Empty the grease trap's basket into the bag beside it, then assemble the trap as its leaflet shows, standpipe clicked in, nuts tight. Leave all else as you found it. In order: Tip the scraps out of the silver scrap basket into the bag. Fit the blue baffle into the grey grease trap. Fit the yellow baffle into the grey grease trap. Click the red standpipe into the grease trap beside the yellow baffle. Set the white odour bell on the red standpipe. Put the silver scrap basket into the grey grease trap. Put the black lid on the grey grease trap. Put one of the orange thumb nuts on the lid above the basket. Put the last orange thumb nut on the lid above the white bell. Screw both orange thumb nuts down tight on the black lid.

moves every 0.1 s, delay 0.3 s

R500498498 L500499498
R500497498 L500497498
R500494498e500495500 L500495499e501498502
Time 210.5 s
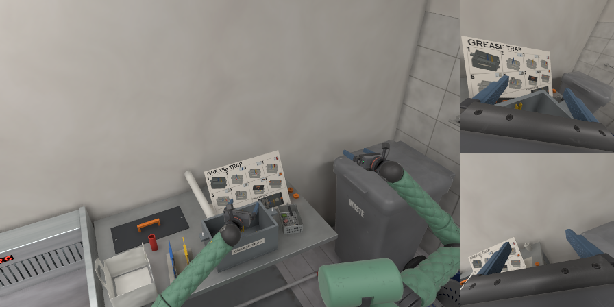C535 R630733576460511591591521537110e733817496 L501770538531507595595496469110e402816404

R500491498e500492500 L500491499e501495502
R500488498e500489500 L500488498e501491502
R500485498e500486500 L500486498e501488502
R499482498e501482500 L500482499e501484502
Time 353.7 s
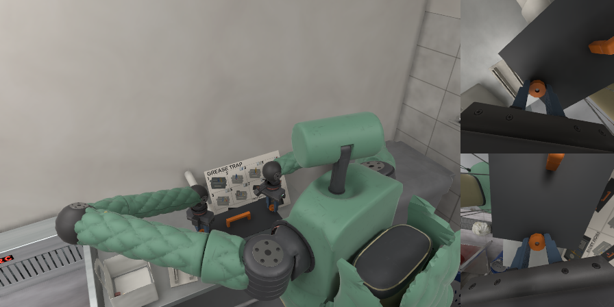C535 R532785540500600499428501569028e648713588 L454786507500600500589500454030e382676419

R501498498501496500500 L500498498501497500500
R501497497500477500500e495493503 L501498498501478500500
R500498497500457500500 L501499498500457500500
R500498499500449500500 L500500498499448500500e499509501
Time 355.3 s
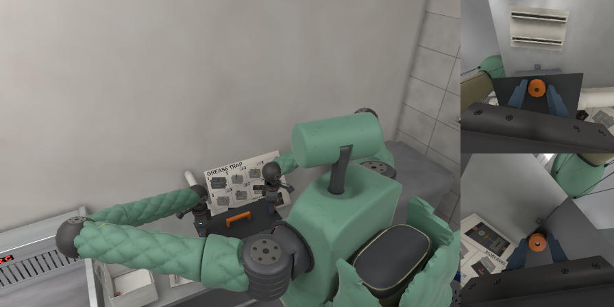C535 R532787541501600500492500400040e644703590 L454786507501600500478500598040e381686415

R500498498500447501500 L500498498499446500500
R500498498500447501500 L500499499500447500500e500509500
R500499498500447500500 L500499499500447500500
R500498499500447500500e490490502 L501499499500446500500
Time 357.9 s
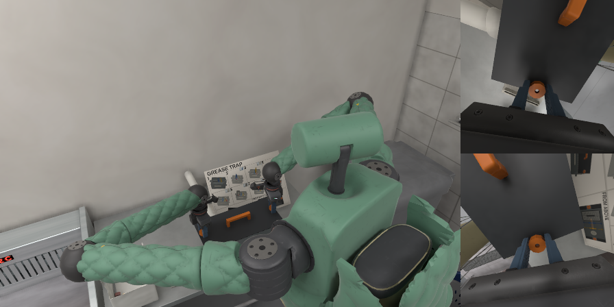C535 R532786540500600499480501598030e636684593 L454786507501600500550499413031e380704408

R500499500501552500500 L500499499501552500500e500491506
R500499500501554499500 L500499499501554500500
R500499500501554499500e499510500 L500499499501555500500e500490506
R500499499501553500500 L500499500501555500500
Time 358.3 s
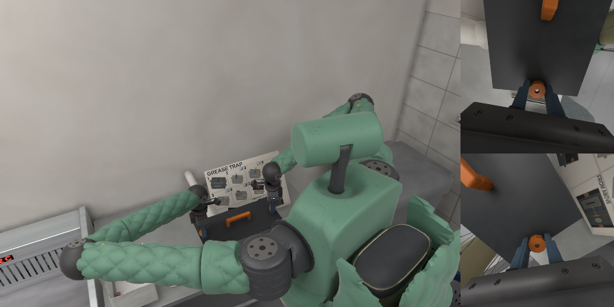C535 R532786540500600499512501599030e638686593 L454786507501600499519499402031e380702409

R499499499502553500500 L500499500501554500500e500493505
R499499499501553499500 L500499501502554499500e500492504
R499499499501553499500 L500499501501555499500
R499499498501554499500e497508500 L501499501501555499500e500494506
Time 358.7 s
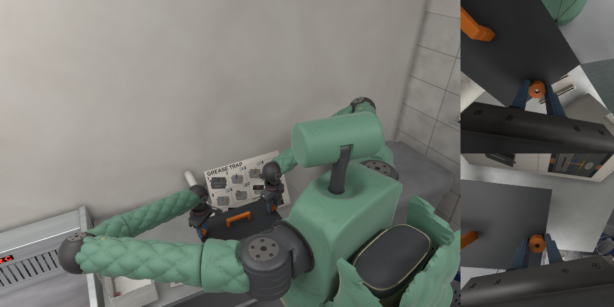C535 R532787541500600499580501559030e640691592 L454786507500600499442499419031e380697411

R499499498501553499500 L501499501502554499500e501491506
R498499498501553499500 L502499502501555498500
R498499498501554499500e497509501 L502499502501555498500
R498499499501553499500 L502499502501554498500
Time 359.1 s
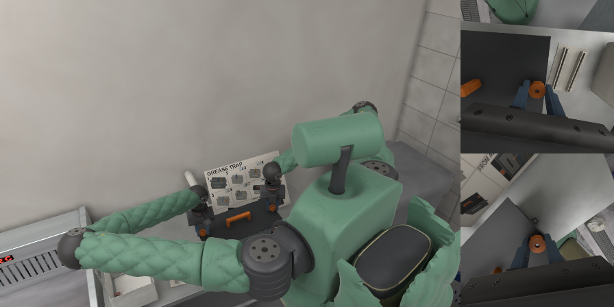C535 R532787541500600499599500483029e642695591 L454786507500600499401499486031e380693412

R498499499500553500500 L503499501501554498500e501494506
R497499499500553500500 L503499501501555498500
R497499499501553500500 L504499501501555498500e501495505
R498499500501553500500e498509500 L504499500501554498500e501493507
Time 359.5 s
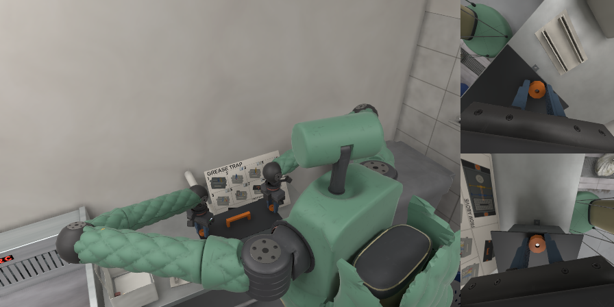C535 R532787541501600500555500417029e643699591 L453786507499600499422500563031e380689414

R498499500501554501500 L504499500500555499500e501493507
R498499500501553500500 L504499500500554499500e501494507
R498499500502553500500 L504499499500555498500e502495507
R498499500502554500500 L504499499500555499500e502495507
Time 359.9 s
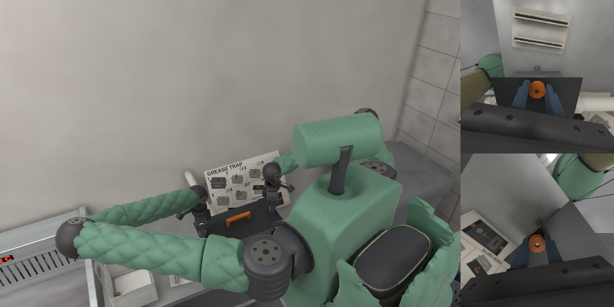C535 R532787540501600499478499403029e644703590 L453786507500600500493500600031e381685415

R498499500502553500500 L504499499500554499500e502495508
R499499500502553500500 L503499498500554499500e502496507
R499499501502553499500 L503499498500555499500
R499499501502553499500 L503499498500555499500e502495507
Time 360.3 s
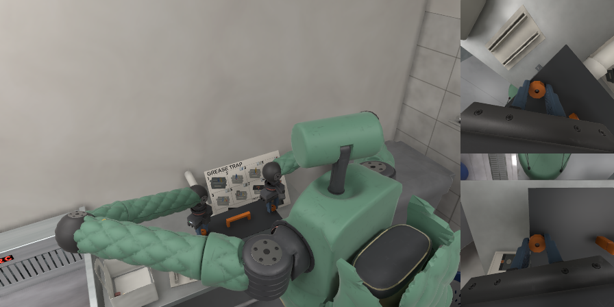C535 R532787540500600498414499449029e646707589 L453786507500600500568500573031e381681417

R499499501502554498500 L502499498500555499500
R499499500502550498500e493508500 L502499498500551499500e502495506
R499499500502531498500 L502499498500532499500
R499499500501510498500 L501499498500511499500
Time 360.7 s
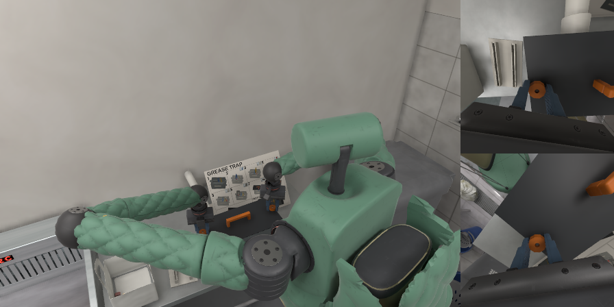C535 R532787540499600498404500526029e648711588 L454786508500600500600500501031e382678418

R499499500501502499500
hold
hold
R500499499500500500500
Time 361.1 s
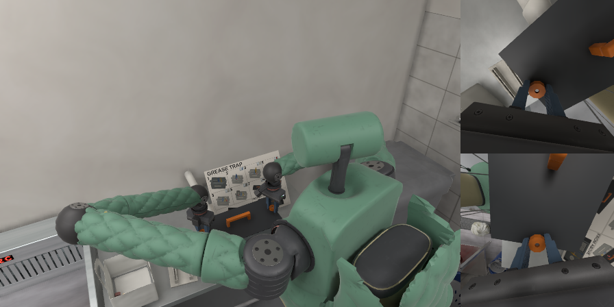C535 R532787540499600499427500568028e648713587 L454786507500600500589500455031e382676419

hold
hold
hold
R500498498500500500500
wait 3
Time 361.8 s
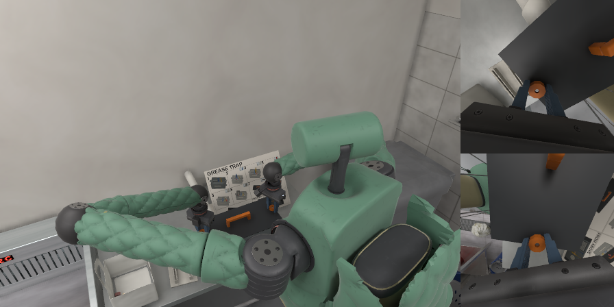C535 R532787540499600499428500569028e648713587 L454786507500600500589500454031e382676419

R500498499500500500511 L501499498500500499510
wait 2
R500499498
hold
R500499499501486499500 L500499499500487500500
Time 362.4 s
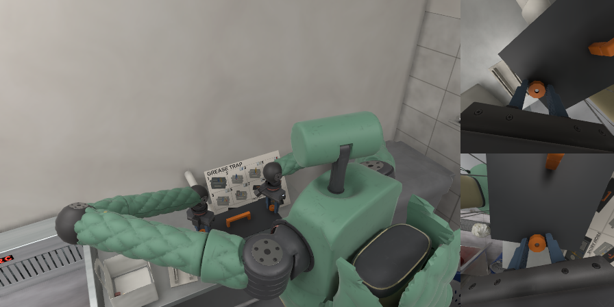C535 R532787540499600499428500569039e649713587 L454786507500600500589500454041e382676419

R500499500501466499500 L500499498500467500500
R499499500500454499500e492493504 L500499498500455500500e499509501
R499499499499448500500 L500499498499449500500
R500498499499447500500e493491503 L500499499499447500500e500509501
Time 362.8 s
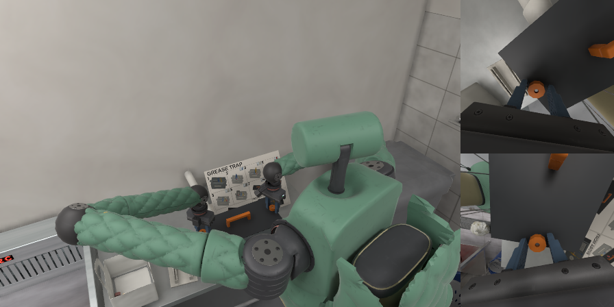C535 R532787540500600499422500563039e648713587 L454786507501600500592499462041e382677419

R501498498500447500500 L500500499500447500500
R500498498500446500500e492492503 L500498499500445500500e500510498
R500499498499447500500 L500498498500446500500
R500498499499446500500e493491503 L500499498500446500500e500510501
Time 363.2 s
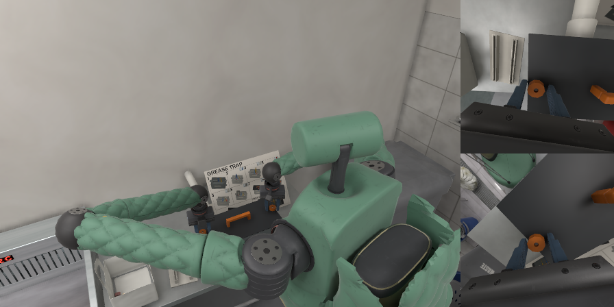C535 R532787541500600499400500494039e646709589 L454786507501600499594499533041e382680417

R500499499500446500500 L500500498499446500500
R500498499500447500500e492491503 L500498499499447500500
R500499498499446500500 L500499499500446500500
R500499499499446500500e493490503 L500499499500446501500e499510502
